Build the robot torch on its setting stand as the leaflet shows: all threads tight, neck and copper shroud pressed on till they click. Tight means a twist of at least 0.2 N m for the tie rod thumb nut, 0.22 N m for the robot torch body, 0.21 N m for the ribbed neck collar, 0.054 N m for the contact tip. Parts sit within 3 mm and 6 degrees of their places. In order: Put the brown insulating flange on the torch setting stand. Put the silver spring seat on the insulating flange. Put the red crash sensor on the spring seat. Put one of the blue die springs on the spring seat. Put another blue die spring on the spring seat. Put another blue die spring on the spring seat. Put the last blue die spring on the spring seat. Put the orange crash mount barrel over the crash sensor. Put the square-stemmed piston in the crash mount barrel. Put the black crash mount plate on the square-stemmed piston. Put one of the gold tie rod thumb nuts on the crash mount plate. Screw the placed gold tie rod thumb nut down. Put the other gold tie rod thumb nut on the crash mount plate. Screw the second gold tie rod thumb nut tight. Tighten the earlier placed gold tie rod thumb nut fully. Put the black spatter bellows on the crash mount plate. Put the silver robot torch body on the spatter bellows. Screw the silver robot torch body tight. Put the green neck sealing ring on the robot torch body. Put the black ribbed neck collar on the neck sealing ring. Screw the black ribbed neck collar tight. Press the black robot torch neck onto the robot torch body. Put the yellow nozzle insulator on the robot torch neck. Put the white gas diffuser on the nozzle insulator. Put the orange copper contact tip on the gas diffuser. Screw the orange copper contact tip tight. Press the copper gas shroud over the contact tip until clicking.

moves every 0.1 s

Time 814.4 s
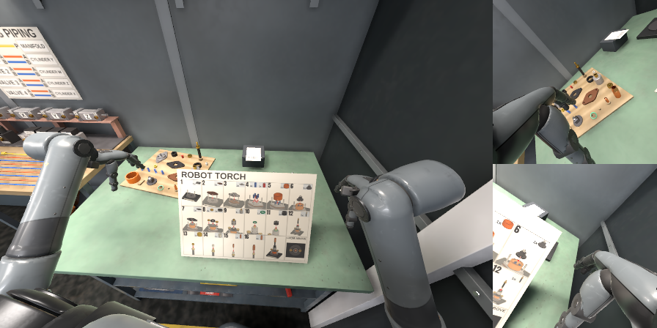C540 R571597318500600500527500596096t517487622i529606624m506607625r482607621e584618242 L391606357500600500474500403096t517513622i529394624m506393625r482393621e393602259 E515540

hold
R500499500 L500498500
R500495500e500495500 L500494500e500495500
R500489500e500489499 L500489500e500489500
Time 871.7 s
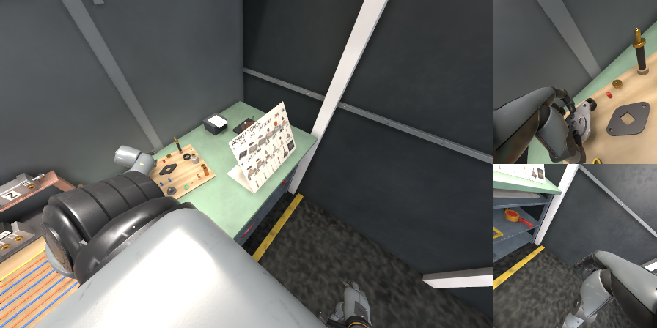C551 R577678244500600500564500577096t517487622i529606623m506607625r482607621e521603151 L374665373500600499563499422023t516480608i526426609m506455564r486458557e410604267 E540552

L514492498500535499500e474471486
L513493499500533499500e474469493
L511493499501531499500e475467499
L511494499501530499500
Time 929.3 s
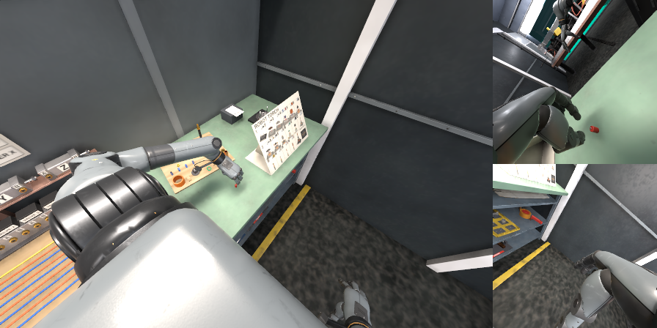C551 R577678244500600500564500577096t517487622i529606623m506607625r482607621e521603151 L487670359521596517419507558009t517472623i525436625m506456575r487460567e408583309 E540552

Lt500501500i500499500m500500501r500500501
Lt500502500i500497501m500500501r500500501
L500502500
L501510499
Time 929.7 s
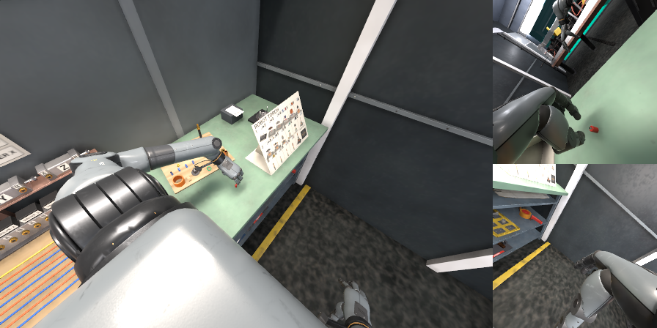C551 R577678244500600500564500577096t517487622i529606623m506607625r482607621e521603151 L487670359521596517419507558011t517473623i525435625m506456575r487460567e409583309 E540552

L502519498
L501521499
L500517499
L500513499
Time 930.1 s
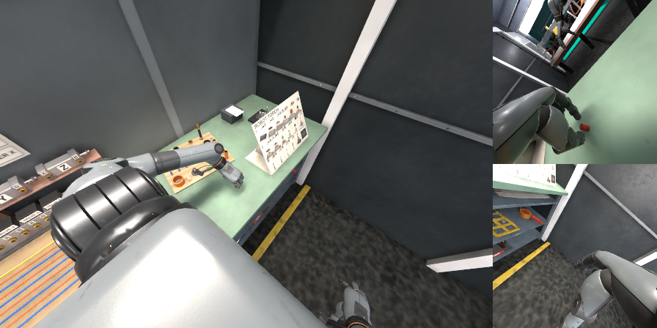C551 R577678244500600500564500577096t517487622i529606623m506607625r482607621e521603151 L488679359521596517419508558011t517473623i525435625m506456575r487460567e412588309 E540552

L500510499
hold
L500501500
hold
L500500500
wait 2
L500499501t500496500i500505500
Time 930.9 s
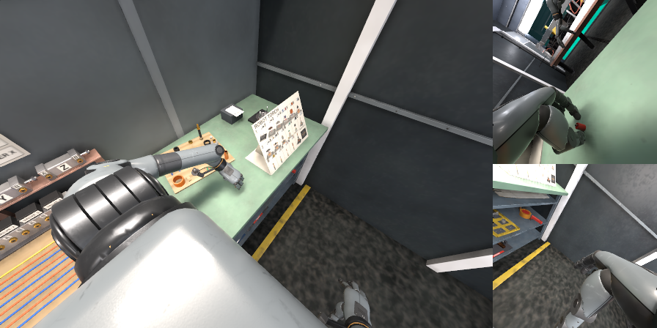C551 R577678244500600500564500577096t517487622i529606623m506607625r482607621e521603151 L488680359521596517419507558011t517472623i525435625m506456575r487460567e413590309 E540552

L499499501
Li500505500
Lt500497501i500505500
Lt500497501i500505500
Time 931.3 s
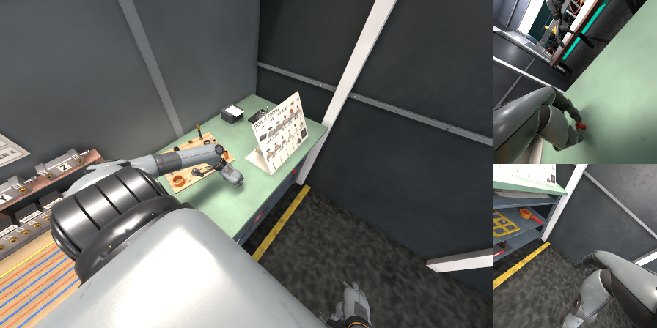C551 R577678244500600500564500577096t517487622i529606623m506607625r482607621e521603151 L487680359521596517419507558003t517468624i525442625m506456575r487460567e413590309 E540552

Lt500496500i500506500
Lt500498499i500502499
Lt501495498i500505498m500500498r500500498
Lm500500497r500500497
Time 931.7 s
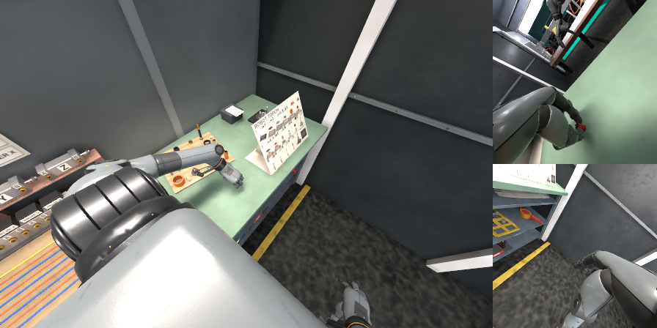C551 R577678244500600500564500577096t517487622i529606623m506607625r482607621e521603151 L487680359521596517419507558001t517467623i524443625m506456574r487460566e413590309 E540552

Lt501495499m500500497r500500497
Lm500500497r500500497
hold
hold
hold
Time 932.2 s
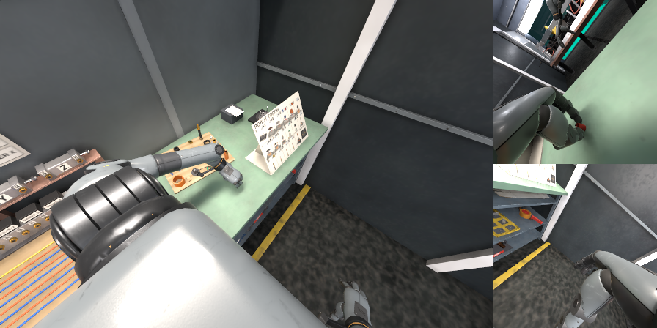C551 R577678244500600500564500577096t517487622i529606623m506607625r482607621e521603151 L487680359521596517419507558001t517467624i524443625m506456570r487460562e413590309 E540552

L500496500
L499492502500499500500
L492487510500496500500m500500499r500499499
L483482519500492500500
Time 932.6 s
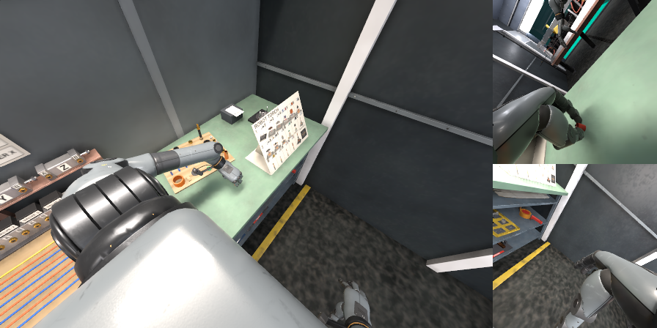C551 R577678244500600500564500577096t517487622i529606623m506607625r482607621e521603151 L486677361520596517417507555001t517467624i524443625m506456570r487459562e411588309 E540552

L475478527500488500500e489483501
L471477533500485500500e489482501
L469478536500484500500e492485501
L468479536500484500500e494488501
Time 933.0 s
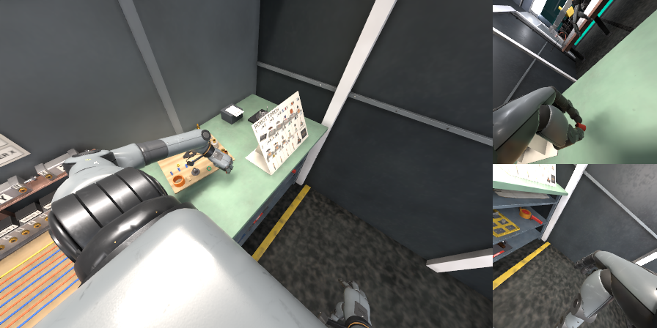C551 R577678244500600500564500577096t517487622i529606623m506607625r482607621e521603151 L474667375516596521407507537000t517467624i524443625m506456569r487459561e407581309 E540552

L469478537500484500500e495488501
L469479536500483500500e497491504
L469479536500483500500e498491504
L469480536500484500500e500491506
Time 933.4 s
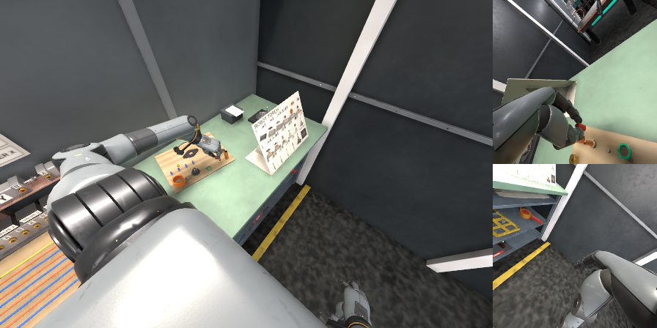C551 R577678244500600500564500577096t517487622i529606623m506607625r482607621e521603151 L460658391510597524401508512000t517467624i524443625m506456569r487459561e405576310 E540552

L471480535500485500500e502492507
L473483531500486500500e503494507
L479486525501489500500e503496507
L486491517501493500500e502497504
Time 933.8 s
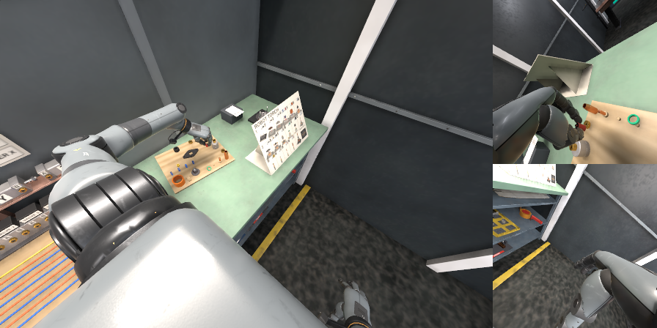C551 R577678244500600500564500577096t517487622i529606623m506607625r482607621e521603151 L448651405506597525401508492000t517467624i524443625m506456569r487459561e406574313 E540552

L493495508500496500500
hold
hold
hold
hold
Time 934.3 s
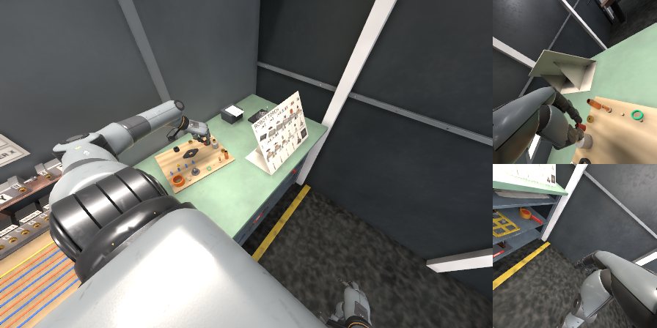C551 R577678244500600500564500577096t517487622i529606623m506607625r482607621e521603151 L446649407505597526401508489000t517467624i524443625m506456569r487459561e407573314 E540552

hold
B504500500
B512500500
B520500499
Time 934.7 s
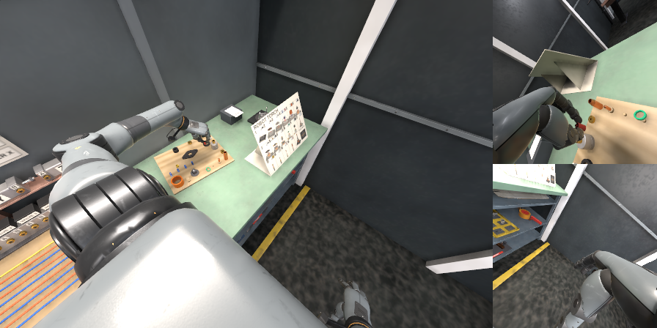C551 R577678244501600501564499577096t517487622i529606623m506607625r482607621e521603151 L447649407505596526401508489000t517467624i524443625m506456569r487459561e407573314 E540552

B528500499
B536500498
B543500498
L501501501 B549500498
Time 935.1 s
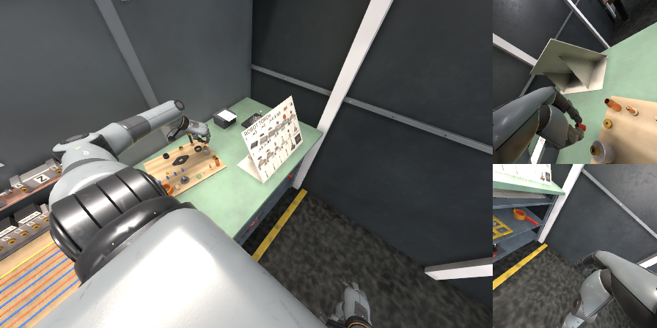C551 R577678244500600500564499577096t517487622i529606623m506607625r482607621e520603149 L446649407505596526401508489000t517467624i524443625m506456569r487459561e405573312 E540552

B555500498
B560500498
B564500497
B567500497
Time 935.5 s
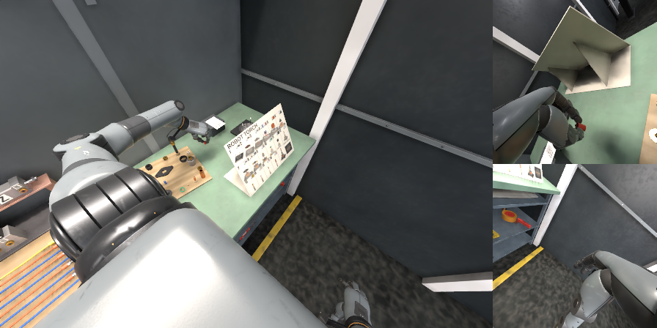C551 R577678244500600500564500577096t517487622i529606623m506607625r482607621e519603148 L446649407505597526401508489000t517467624i524443625m506456569r487459561e404573311 E540552

B569500497
B571500498
B570500497
B569500497
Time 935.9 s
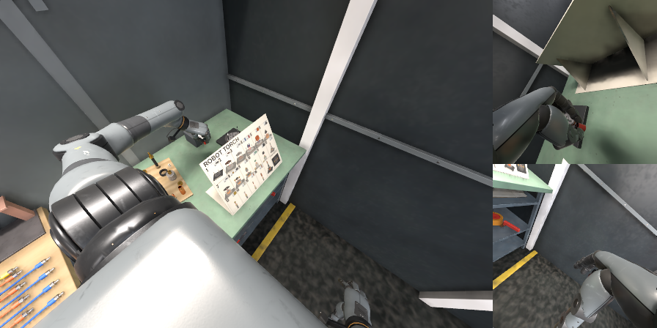C551 R577678244500600500564500577096t517487622i529606623m506607625r482607621e519603148 L446649407505597526401508489000t517467624i524443625m506456569r487459561e404573310 E540552

B566500497
B564500498
B560500498
B554500498
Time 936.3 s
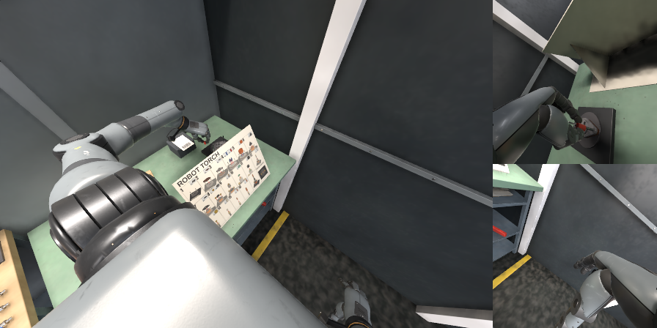C551 R577678244500600500564500577096t517487622i529606623m506607625r482607621e519603148 L446649407505597525401508489000t517467624i524443625m506456569r487459561e404573311 E540552

B549500498
B543500499
B536500499
B528500499
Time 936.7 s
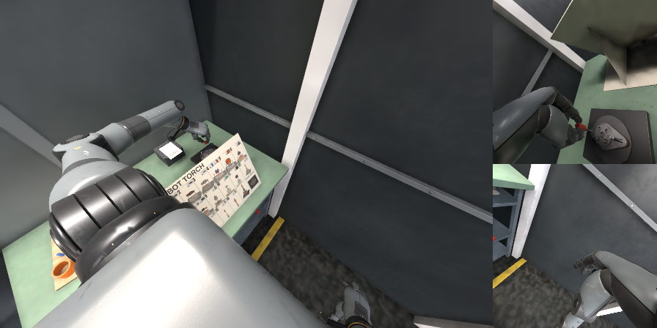C551 R577678244500600500564500577096t517487622i529606623m506607625r482607621e520603149 L446650407505597525401508489000t517467624i524443625m506456569r487459561e405573312 E540552

B520500499
L499498498501500500500 B512500500
hold
hold
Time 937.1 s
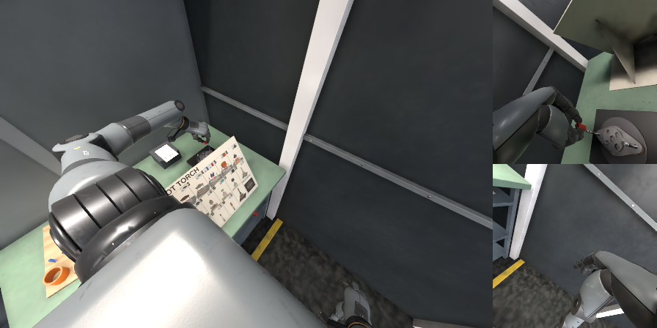C551 R577678244500600500564500577096t517487622i529606623m506607625r482607621e521603151 L446649407504596526401508489000t517467624i524443625m506456569r487459561e406573313 E540552

L496509497 B500500500
L493520496500499500500
L493528497
L494528498500499501500
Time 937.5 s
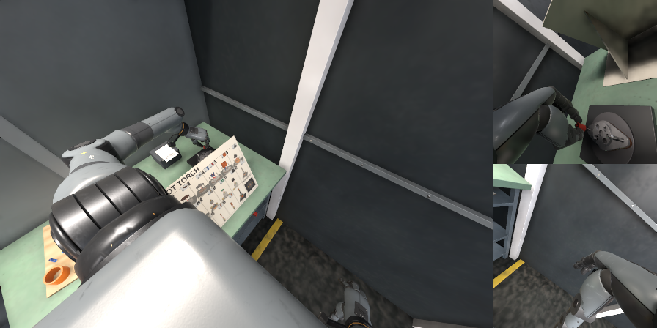C551 R577678244500600500564500577096t517487622i529606623m506607625r482607621e521603151 L444658405504597526401508488000t517467624i524443625m506456569r487459561e408577313 E540552

L495523497
L497515497500499500500
L498507499
L500502500
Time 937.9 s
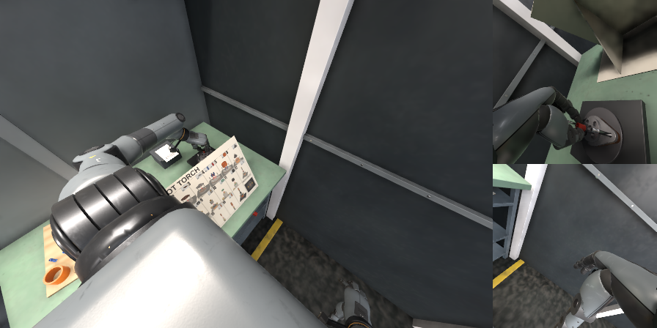C551 R577678244500600500564500577096t517487622i529606623m506607625r482607621e521603151 L443664405504596526401508487000t517467624i524443625m506456569r487459561e411582313 E540552

hold
L500500500
hold
hold
hold
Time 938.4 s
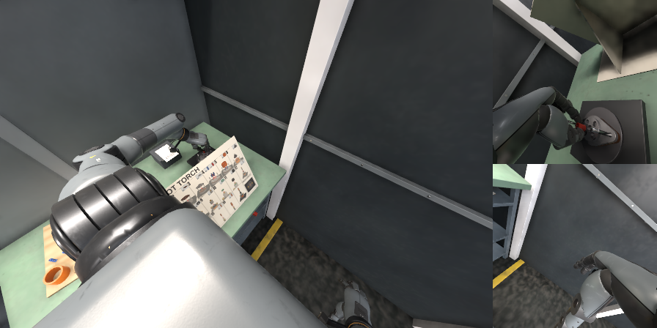C551 R577678244500600500564500577096t517487622i529606623m506607625r482607621e521603151 L443664405504597526401507487000t517467624i524443625m506456569r487459561e411582313 E540552

L501503500495500504500
L501507500490500507500
L502507500490500507500
L502505500493500505500
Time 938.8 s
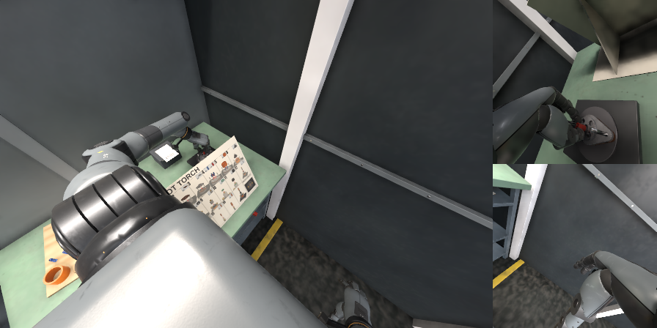C551 R577678244500600500564500577096t517487622i529606623m506607625r482607621e521603151 L443666404496599515401498487000t517467624i524443625m506456569r487459561e414581317 E540552

L500502499496500503500
hold
hold
hold
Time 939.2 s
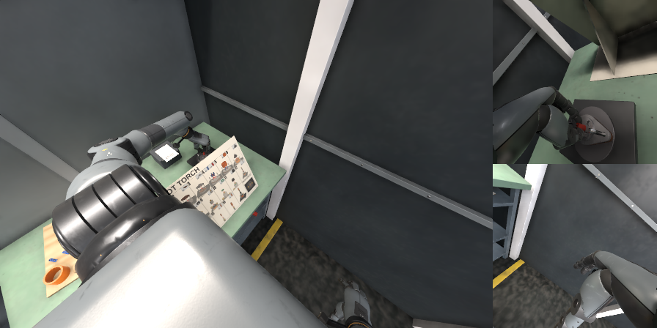C551 R577678244500600500564500577096t517487622i529606623m506607625r482607621e521603151 L443667404494599512401495487000t517467624i524443625m506456569r487459561e416581319 E540552

hold
hold
hold
L501499500
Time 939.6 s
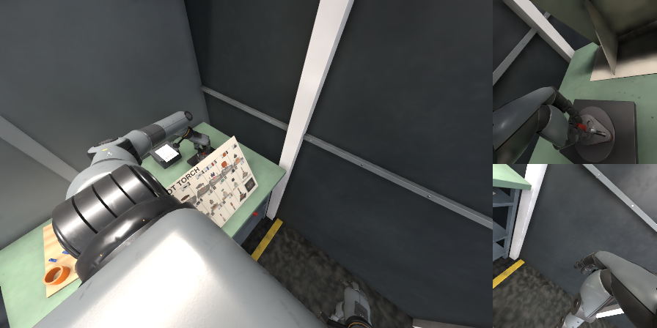C551 R577678244500600500564500577096t517487622i529606623m506607625r482607621e521603151 L443667404494599512401495487000t517467624i524443625m506456569r487459561e416581319 E540552

L501499501
L501501501
L501502501
L501502501
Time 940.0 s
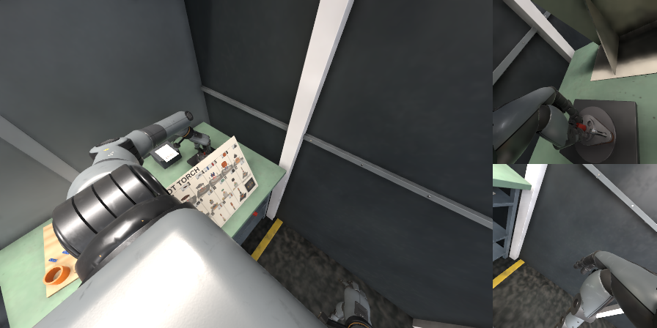C551 R577678244500600500564500577096t517487622i529606623m506607625r482607621e521603151 L443667405494599512401495487000t517467624i524443625m506456569r487459561e416581319 E540552

L501501501
L501501501
L501501501
L501501501
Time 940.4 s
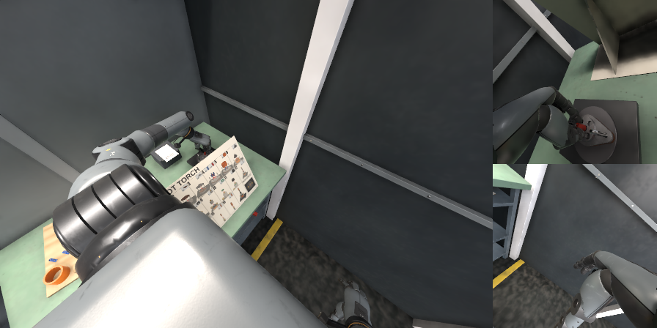C551 R577678244500600500564500577096t517487622i529606623m506607625r482607621e521603151 L443668405494599512401495487000t517467624i524443625m506456569r487459561e417582320 E540552

L501501501500500499500
L500502500503500497500
L499501498506500495500t502496499i500506498
L499501497507500495500
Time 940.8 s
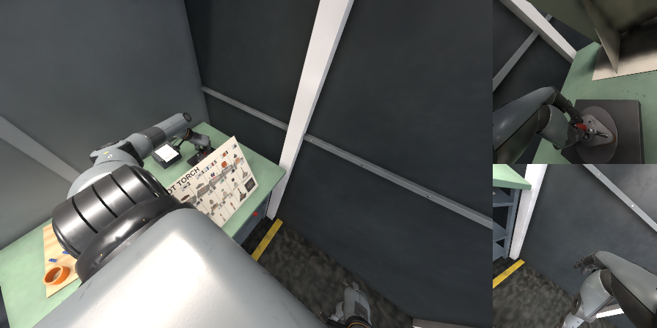C551 R577678244500600500564500577096t517487622i529606623m506607625r482607621e521603151 L443669405499598518401501487001t517467624i524444625m506456569r487459561e416583318 E540552

L498501497507500495500e491500491
L498501498506500496500
L498501498504500497500
L499501499502500498500
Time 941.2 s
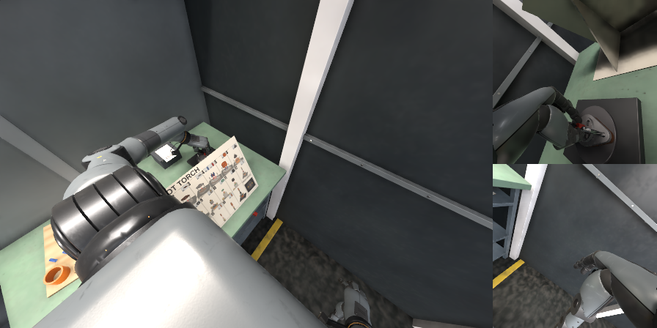C551 R577678244500600500564500577096t517487622i529606623m506607625r482607621e521603151 L443669404504597525401508487001t517467624i524444625m506456569r487459561e413584314 E540552

L500500500501500499500
hold
hold
Lt501496499i500504499
Lt500499500i500501500
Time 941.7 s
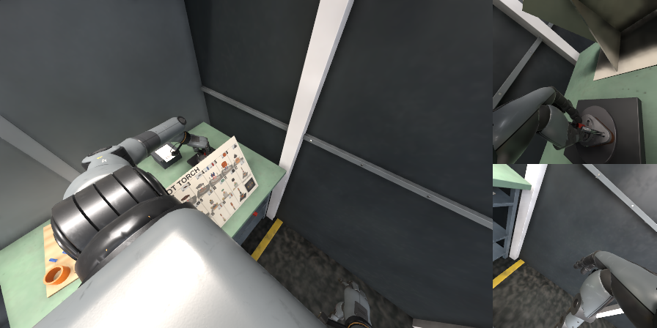C551 R577678244500600500564500577096t517487622i529606623m506607625r482607621e521603151 L443669405505597525401508487001t517467624i524444625m506456569r487459561e413584314 E540552

Lt500501500i500499500
Lt500502500
Lt500502500i500498500
Lt500502500i500497500
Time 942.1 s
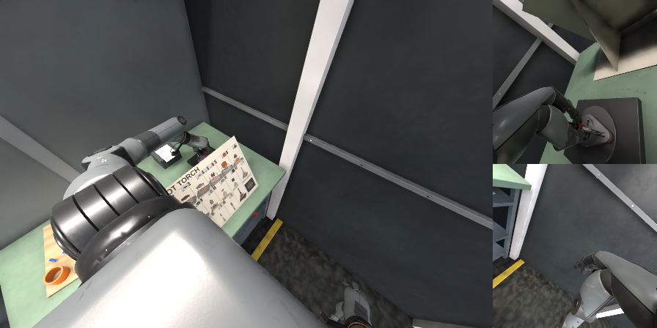C551 R577678244500600500564500577096t517487622i529606623m506607625r482607621e521603151 L443669405505597525401508487004t517469624i524442625m506456569r487459561e413584314 E540552

Lt500502500i500497500
Lt500500499i500497500m500500503r500501503
Lt500499500m500500504r500501504
Lm500500504r500501504
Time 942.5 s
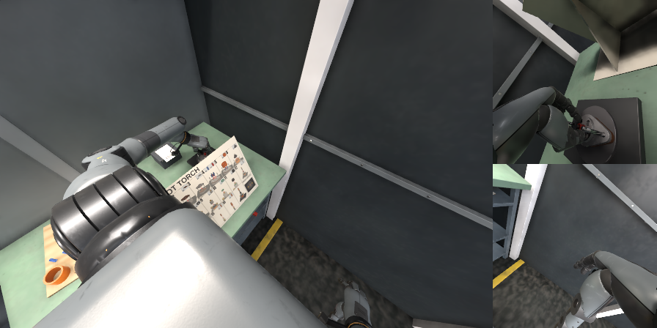C551 R577678244500600500564500577096t517487622i529606623m506607625r482607621e521603151 L443669405505597525401508487006t517470624i525438625m506456573r487460564e413584314 E540552

L500499500
L500497500m500500502
L500495500r500500501
L500491500
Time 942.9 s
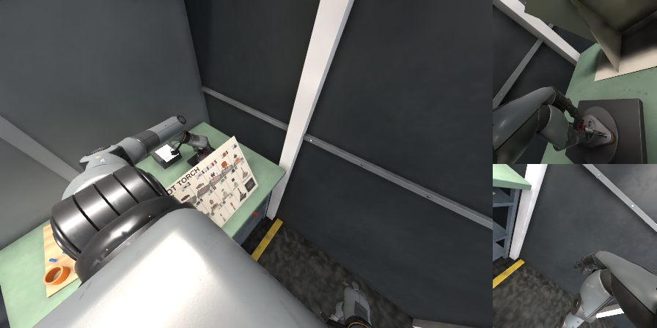C551 R577678244500600500564500577096t517487622i529606623m506607625r482607621e521603151 L443668405505597525401508487006t517469624i525438625m506456575r487460566e412583314 E540552

L499487500
L500478499
L501472499
L501479500
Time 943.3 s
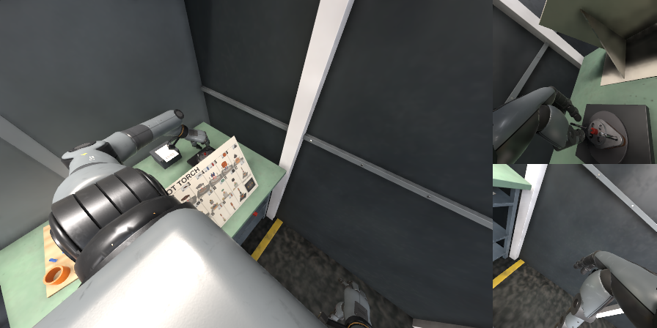C551 R577678244500600500564500577096t517487622i529606623m506607625r482607621e521603151 L443658405504597526401508487006t517469624i525438625m506456575r487460567e408578312 E540552

hold
hold
hold
L500500500
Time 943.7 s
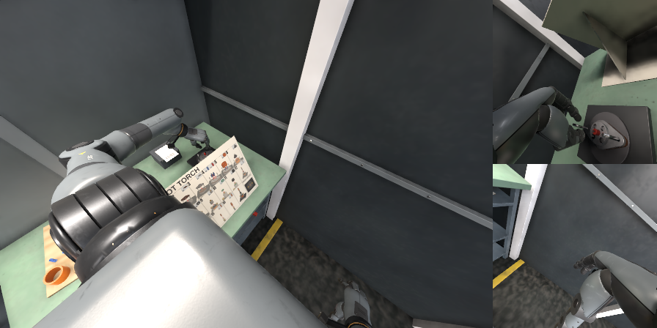C551 R577678244500600500564500577096t517487622i529606623m506607625r482607621e521603151 L443657404505597525401508487006t517469624i525438625m506456575r487460567e407577312 E540552

Li500499500
Lt500505501i501493501m500500504
Lt499518502i502479502m500495522
Lt500532501i503469501m500471543
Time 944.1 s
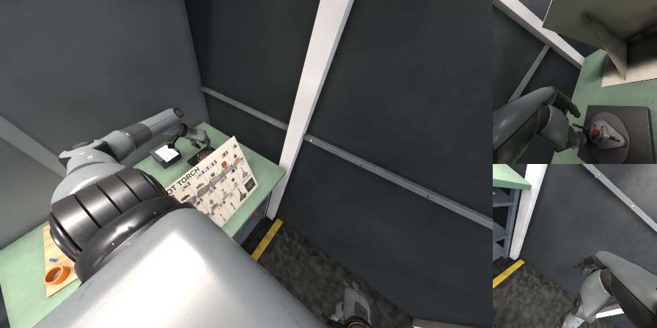C551 R577678244500600500564500577096t517487622i529606623m506607625r482607621e521603151 L443657404505597525401508487025t516481626i526423627m506455591r487460567e407577312 E540552

Lt500536497i503469498m500448542
Lt501526496i502477496m500446524
Li501487497m500468505
Lm500484499
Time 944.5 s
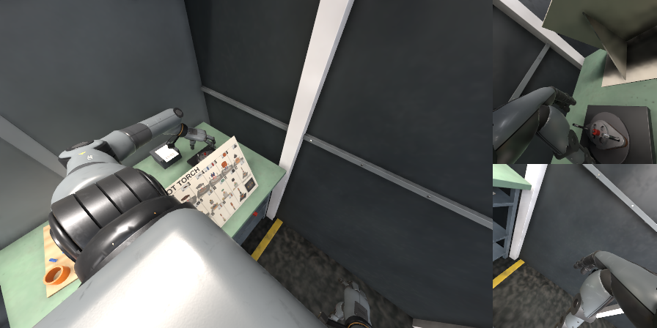C551 R577678244500600500564500577096t517487622i529606623m506607625r482607621e521603151 L443657404505597525401508487096t517512622i529394624m506398625r487460567e407577312 E540552

hold
Lm500496500
hold
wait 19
L490490491500502500500t500490502i500504501m500504500
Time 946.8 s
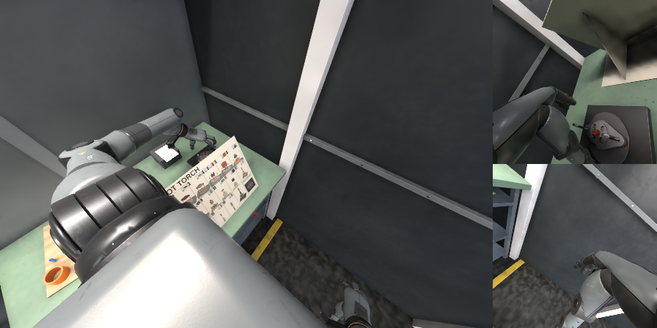C551 R577678244500600500564500577096t517487622i529606623m506607625r482607621e521603151 L443657404505597525401508487096t517513622i529395624m506393624r487460567e407577312 E540552

L479482481499504500500t500485502i499509501m500510500
L468483471499505499500t499484501i499510500m500513500e479482481
L461489464498506499500t499489500i499508499m500513500e479483475
L458495462498507499500t500490499i499508499m500512500e482488474
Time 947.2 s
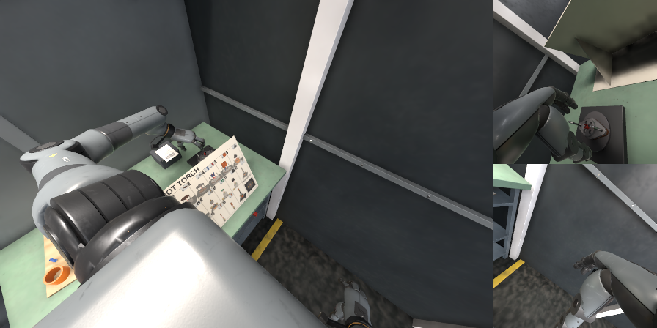C551 R577678244500600500564500577096t517487622i529606623m506607625r482607621e521603151 L430651393507597524401509494072t517495624i528408625m506406624r487460567e398569303 E540552

L458499462498508499500t500488500i499511500m500512500e486494476
L457503462498508499500t500485500i499512500m500512500e489496477
L458506462498507499500t500488500i499512500m500512500
L461510464498506500500t500491500i499512500m500512500
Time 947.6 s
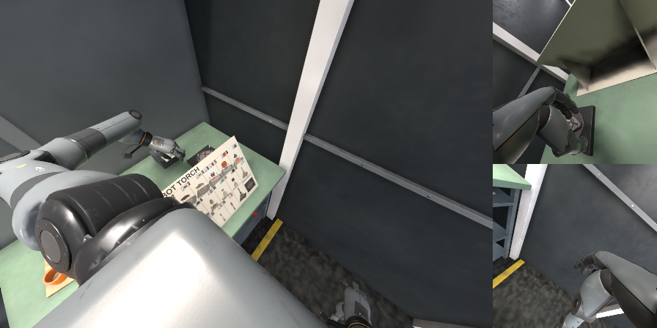C551 R577678244500600500564500577096t517487622i529606623m506607625r482607621e521603151 L412651376511597521401510505042t517480624i526421625m506422624r487460567e393567293 E540552

L465514468498506500500t500492500i499512500m500512500
L476517477498504500500t500500499i500501500m500501500
L487517488498502500500t500497499i500502499m500501499r500500498
L495511495t500498500i500504500m500504500r500500501
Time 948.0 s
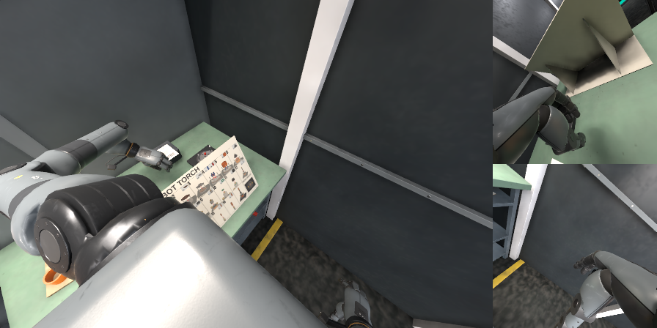C551 R577678244500600500564500577096t517487622i529606623m506607625r482607621e521603151 L401657366512598518401510511029t517475623i526429625m506429624r487460566e393571290 E540552

Lt500499500i500503500m500503500r500499500
L500500500t500499500i500502500r500499498
Lt500501500r500500501
Lt500498500i500502500m500502500r500501500
